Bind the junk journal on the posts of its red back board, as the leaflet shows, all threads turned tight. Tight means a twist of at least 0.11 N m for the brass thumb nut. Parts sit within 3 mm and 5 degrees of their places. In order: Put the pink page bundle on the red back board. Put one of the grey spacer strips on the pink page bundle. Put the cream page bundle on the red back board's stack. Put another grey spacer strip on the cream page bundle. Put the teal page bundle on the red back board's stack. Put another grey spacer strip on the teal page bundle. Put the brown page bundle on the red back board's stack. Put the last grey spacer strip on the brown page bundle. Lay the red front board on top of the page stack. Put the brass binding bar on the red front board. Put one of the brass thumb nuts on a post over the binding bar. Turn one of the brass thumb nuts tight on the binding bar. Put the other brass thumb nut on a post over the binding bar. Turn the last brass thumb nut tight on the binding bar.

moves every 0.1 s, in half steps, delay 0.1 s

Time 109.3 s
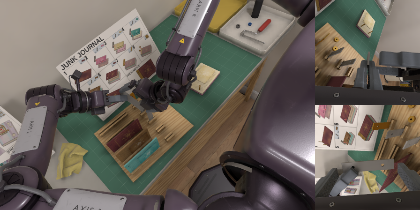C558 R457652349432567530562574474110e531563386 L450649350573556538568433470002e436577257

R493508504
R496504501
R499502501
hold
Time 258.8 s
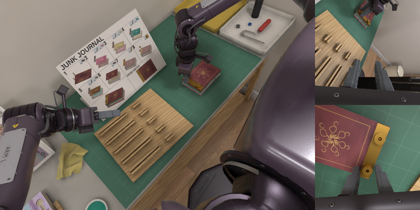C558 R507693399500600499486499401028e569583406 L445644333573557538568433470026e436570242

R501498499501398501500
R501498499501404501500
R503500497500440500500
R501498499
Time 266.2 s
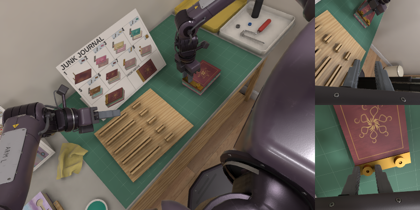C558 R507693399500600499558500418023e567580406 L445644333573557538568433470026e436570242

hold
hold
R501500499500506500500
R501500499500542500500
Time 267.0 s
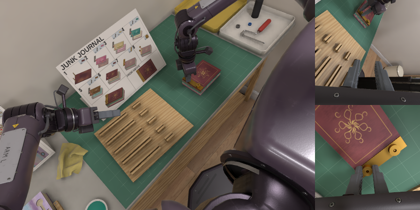C558 R507693399500600499499499400018e569583406 L446644333573557538568433470026e436569242

R501500499500602500500
R501500499500602500500
R501500499500602500500
R501500499500602500500e500516497
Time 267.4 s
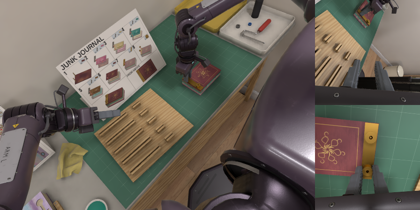C558 R507693399500600499429499430018e572588405 L446644333573557538568433470026e436569242

R501500499500602500500
R501500499500602500500
R501500499499604499500
R501500499499604499500
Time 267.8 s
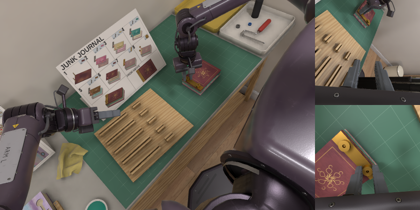C558 R507693399500600500400500500018e574592405 L446644333573557538568433470026e436569242

R501500499500602500500
R501500499500602500500e496516496
R501500499500602500500
R501500499500602500500
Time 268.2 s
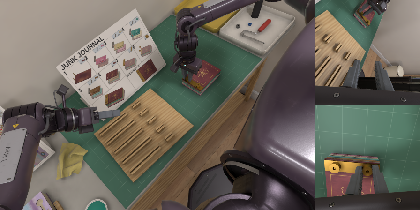C558 R507693399500600500430500571018e575595404 L446644333573557538568433470026e436570242

R501500499500602500500
R501500499500602500500e496514496
R501500499499602499500
R501500499499602499500
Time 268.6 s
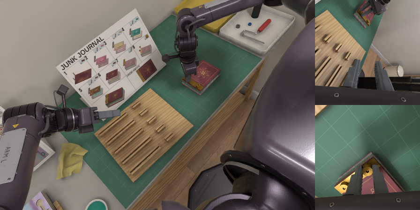C558 R507693399500600500500500600018e576599403 L446644333573557538568433470026e436570242

R501500499500602500500
R501500499500604500500
R501500499500596500510
R501500499500558500509e496502498
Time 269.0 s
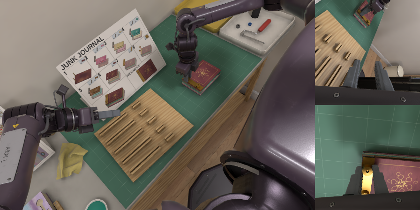C558 R507693399500600499571500571018e577603402 L445644333573557538568433470026e436570242

R501500499500520500500
hold
hold
hold
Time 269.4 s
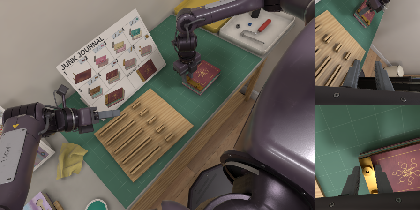C558 R507693399500600499582500558027e577602402 L446644333573557538568433470026e436570242

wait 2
R501498499500456500500
R501500499501412501500
R501500499501398501500
R503498500500398500500
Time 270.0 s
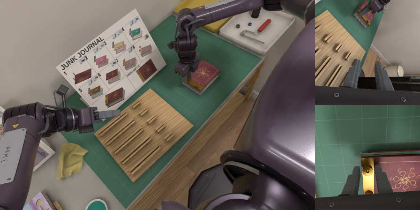C558 R507693399500600500550500586027e577600403 L445644333573557538568433470026e436570242

R501498499500398500500
R501498499500398500500e486480505
R501498499500398500500
R501498499500398500500
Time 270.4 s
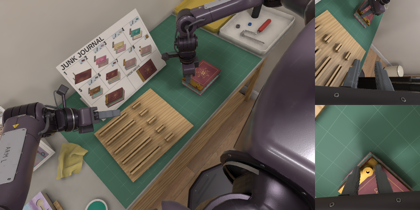C558 R507693399500600500475500597027e575597404 L446644333573557538568433470026e436570242

R501498499500398500500
R501498499499398501500
R501498499500398503500
R503498500501398501500
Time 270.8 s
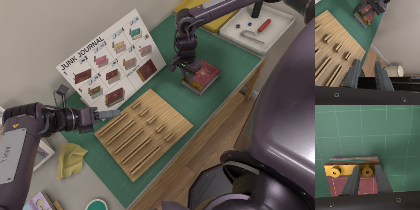C558 R507693399500600499419501559027e574594404 L445644333573557538568433470026e436570242

R503498500500398500500e483482502
R501500499500398500500
R501498499501398501500
R502498496501398501500
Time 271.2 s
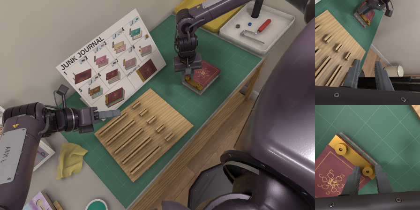C558 R507693399500600500403500475027e573590405 L445644333573557538568433470026e436570242

R501498499500398500500e482482501
R501498499500398500500
R500498500500398500500
R501498499500398500500
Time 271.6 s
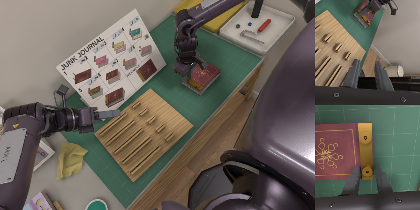C558 R507693399500600500441500419027e571587406 L446644333573557538568433470026e436570242

R501498499499398501500e480478499
R503498500499396501500
R501498499500398500500
R503500497500406500500
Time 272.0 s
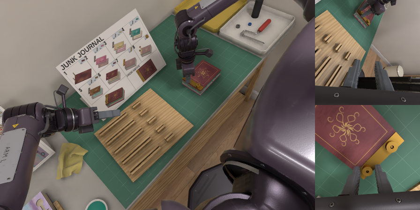C558 R507693399500600499526499403027e567581406 L445644333573557538568433470026e436569242

R501498499500442500500
R501498499501480501500
hold
R503498500500500500473
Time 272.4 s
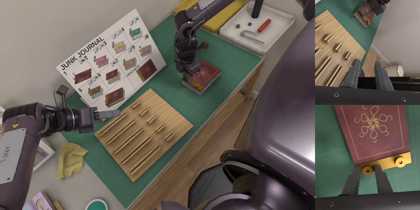C558 R507693399500600500558500419027e567580406 L445644333573557538568433470026e436569242

hold
hold
hold
hold
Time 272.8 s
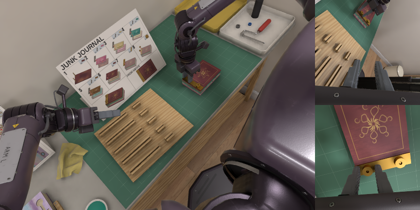C558 R507693399500600500558500419018e567580406 L445644333573557538568433470026e436569242

hold
R503500497
R503504497
R503508497500508500500
R503510497500544500500
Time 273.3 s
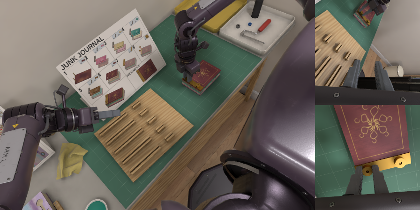C558 R507693399500600500556500417018e567580406 L446644333573557538568433470026e436569242

R503510497500582500500
R503510497499600501500
R503510497499604501500
R503510497499604499500e503522497
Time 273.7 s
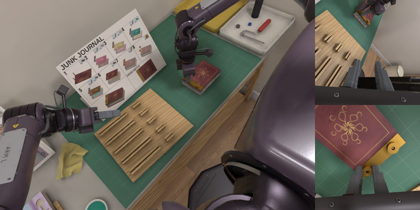C558 R507693399500600500490500400018e570585406 L446644333573557538568433470026e436569243

R503508497499604499500e500520497
R503508497500604500500e503522497
R503508497500604500500
R503508497500604500500
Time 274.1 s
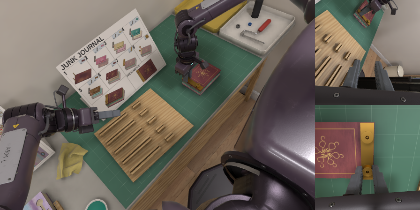C558 R507694399500600500423500437017e571588405 L446644333573557538568433470026e436570242

R503508497500604500500
R503508497499604501500
R503508497499604501500
R503508497500604500500e499516496
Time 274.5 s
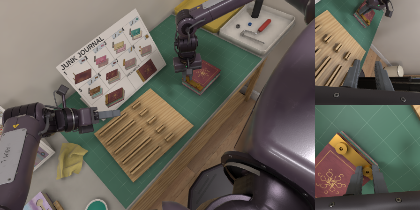C558 R507694399500600500400500510017e574593405 L446644333573557538568433470026e436570242

R503508497499604499500
R503508497499604499500
R503508497500604500500
R503508497500604500500
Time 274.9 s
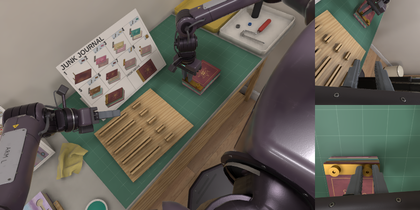C558 R507694399500600500437500577017e575596404 L446644333573557538568433470026e436570242

R503508497500604500500
R503508497499604501500
R501508499499604501500e500516494
R501508499499604499500e497514494
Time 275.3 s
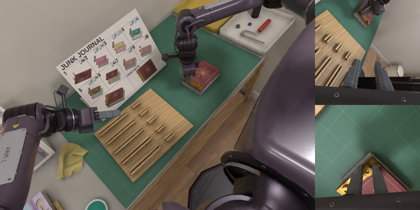C558 R507694399500600500510500599017e576600403 L446644333573557538568433470026e436570242

R501508499499604499500e499518493
R501508499500604500500e500520492
R501506499500598500500e502518493
R501502499500562500500
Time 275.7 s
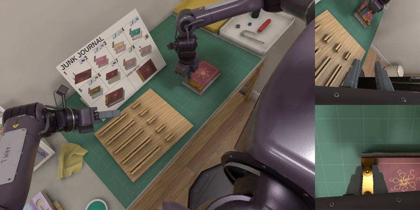C558 R507694399500600500570500571017e577602402 L446644333573557538568433470026e436570243

R501498499500522500510
hold
hold
hold
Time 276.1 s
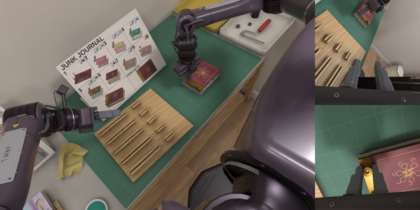C558 R507694399500600500582500557017e577603401 L445644333573557538568433470026e436570242

hold
R504498499
R504498499500492500500
R501498499500456500500
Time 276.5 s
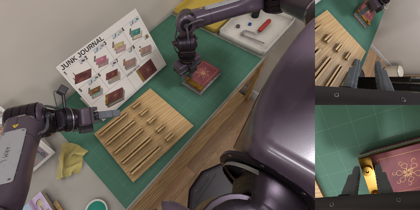C558 R507694399500600500581500559027e577603402 L445644333573557538568433470026e436570242

R501498499500418500500
R501498499499402501500
R501498499499398501500
R501498499501398501500e489482505
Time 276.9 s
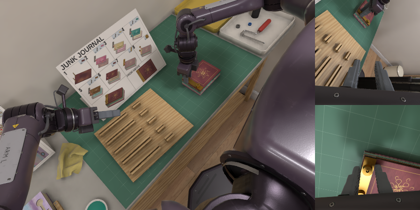C558 R507693399500600499524501597027e577601402 L445644333573557538568433470026e436570242

R501498499501398501500
R501500499500398500500
R503500500500398500500
R500498500500398500500
